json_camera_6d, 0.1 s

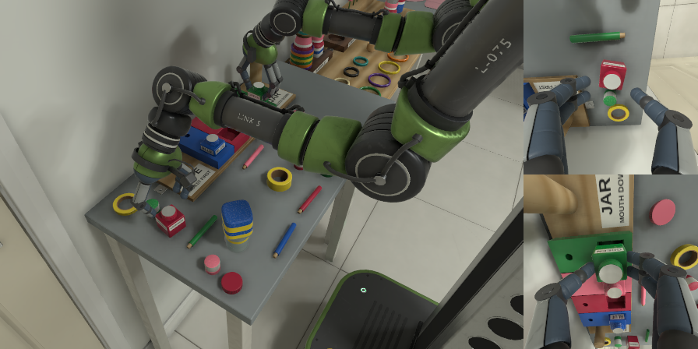R -8 -224 1039, -4 69 72, 85 40 -34, 39, tips 0 -28 145, 12 28 147, -12 28 147. L -188 50 778, -5 66 75, -66 54 -53, 55, tips 0 37 145, 12 -36 147, -12 -36 147. Base. Camera 689, 3 -69 -72
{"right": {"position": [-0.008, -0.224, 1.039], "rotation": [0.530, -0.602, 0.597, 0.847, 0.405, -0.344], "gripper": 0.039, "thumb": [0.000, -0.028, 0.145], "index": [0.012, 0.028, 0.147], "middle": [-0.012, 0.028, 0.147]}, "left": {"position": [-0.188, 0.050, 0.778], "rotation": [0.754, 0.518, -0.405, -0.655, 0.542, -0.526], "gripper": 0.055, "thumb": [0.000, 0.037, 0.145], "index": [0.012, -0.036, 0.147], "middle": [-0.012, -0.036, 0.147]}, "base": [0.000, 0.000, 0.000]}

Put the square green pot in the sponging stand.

{"right": {"position": [-0.008, -0.224, 1.038], "rotation": [0.530, -0.602, 0.598, 0.847, 0.405, -0.344], "gripper": 0.024, "thumb": [0.000, -0.016, 0.141], "index": [0.012, 0.017, 0.145], "middle": [-0.012, 0.018, 0.144]}, "left": {"position": [-0.188, 0.054, 0.777], "rotation": [0.740, 0.507, -0.442, -0.672, 0.521, -0.527], "gripper": 0.055, "thumb": [0.000, 0.037, 0.145], "index": [0.012, -0.036, 0.147], "middle": [-0.012, -0.036, 0.147]}, "base": [0.000, 0.000, 0.000]}
